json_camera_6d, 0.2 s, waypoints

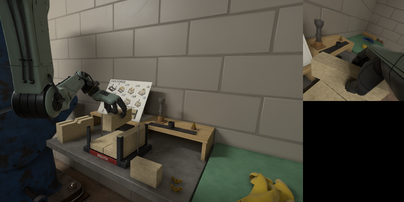R -185 77 835, 23 89 40, 94 -10 -32, 45, tips 19 23 149, 31 88 150, 8 87 149, -14 51 68. Base. Camera 1222, 4 -98 -17
{"arm": {"position": [-0.185, 0.077, 0.835], "rotation": [0.248, -0.455, 0.855, 0.941, -0.097, -0.324], "gripper": 0.045, "thumb": [0.019, 0.023, 0.149], "index": [0.031, 0.088, 0.150], "middle": [0.008, 0.087, 0.149], "ring": [-0.014, 0.051, 0.068]}, "base": [0.000, 0.000, 0.000]}

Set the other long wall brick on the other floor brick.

{"arm": {"position": [-0.217, 0.107, 0.860], "rotation": [0.341, -0.453, 0.824, 0.903, -0.085, -0.421], "gripper": 0.030, "thumb": [0.024, 0.054, 0.141], "index": [0.029, 0.073, 0.147], "middle": [0.007, 0.075, 0.146], "ring": [-0.014, 0.051, 0.068]}, "base": [0.000, 0.000, 0.000]}
